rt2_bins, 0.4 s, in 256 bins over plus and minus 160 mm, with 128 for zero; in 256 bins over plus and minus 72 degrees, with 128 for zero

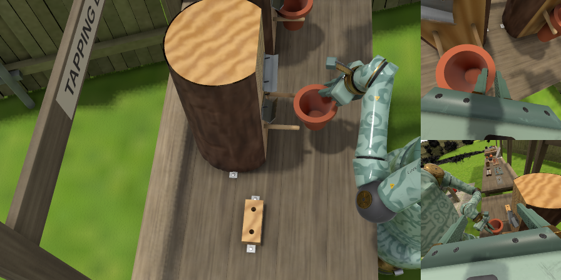R 464 -96 532, -17 91 -37, 98 20 5, 110. L 399 26 195, 57 -22 -79, -36 -93 1, 17. Base. Camera 320 789 1384, 25 -41 -88, -95 -28 -14

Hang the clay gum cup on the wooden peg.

0 128 128 128 128 128 128 0 143 131 119 131 126 130 255 128 128 128
